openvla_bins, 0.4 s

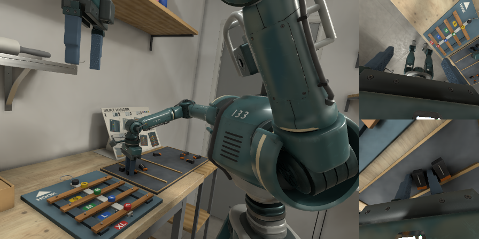R -231 237 954, -12 98 14, -61 -18 77, 35. L -183 -114 402, -13 98 15, -9 -16 98, 110. Base. Camera 425, 13 -98 -15

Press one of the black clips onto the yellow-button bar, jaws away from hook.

128 128 128 128 128 128 31 128 128 128 128 128 128 255 128 128 128
